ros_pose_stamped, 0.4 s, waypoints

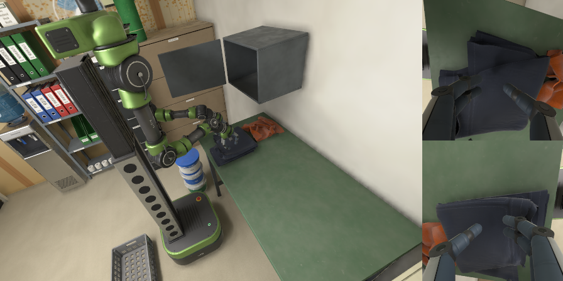R 472 -64 111, 18 0 -98, -98 2 -18, 36, tips 0 -27 145, 12 26 146, -12 26 147. L 475 106 111, 18 0 -98, 98 7 18, 36, tips 0 27 146, 12 -26 147, -12 -26 147. Base. Camera 133 -942 935, 18 76 -63, 91 -37 -18
right_pose: {position: {x: 0.4720, y: -0.0645, z: 0.1112}, orientation: {x: -0.697, y: 0.711, z: -0.063, w: 0.064}}
right_gripper: {position: 0.0358}
right_thumb: {thumb_x: 0.0000, thumb_y: -0.0272, thumb_z: 0.1455}
right_index: {index_x: 0.0115, index_y: 0.0257, index_z: 0.1465}
right_middle: {middle_x: -0.0115, middle_y: 0.0256, middle_z: 0.1466}
left_pose: {position: {x: 0.4749, y: 0.1061, z: 0.1112}, orientation: {x: 0.681, y: 0.727, z: 0.062, w: 0.064}}
left_gripper: {position: 0.0360}
left_thumb: {thumb_x: 0.0000, thumb_y: 0.0272, thumb_z: 0.1456}
left_index: {index_x: 0.0115, index_y: -0.0261, index_z: 0.1468}
left_middle: {middle_x: -0.0115, middle_y: -0.0257, middle_z: 0.1472}
base: {forward: 0.0000, left: 0.0000, turn_left: 0.000}

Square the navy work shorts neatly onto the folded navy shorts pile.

right_pose: {position: {x: 0.3983, y: -0.0570, z: 0.0867}, orientation: {x: -0.688, y: 0.715, z: -0.086, w: 0.090}}
right_gripper: {position: 0.0361}
right_thumb: {thumb_x: 0.0000, thumb_y: -0.0273, thumb_z: 0.1450}
right_index: {index_x: 0.0115, index_y: 0.0262, index_z: 0.1464}
right_middle: {middle_x: -0.0115, middle_y: 0.0260, middle_z: 0.1469}
left_pose: {position: {x: 0.4047, y: 0.0802, z: 0.0868}, orientation: {x: 0.684, y: 0.719, z: 0.086, w: 0.089}}
left_gripper: {position: 0.0364}
left_thumb: {thumb_x: 0.0000, thumb_y: 0.0275, thumb_z: 0.1452}
left_index: {index_x: 0.0115, index_y: -0.0264, index_z: 0.1466}
left_middle: {middle_x: -0.0115, middle_y: -0.0259, middle_z: 0.1473}
base: {forward: -0.0001, left: 0.0000, turn_left: 0.000}
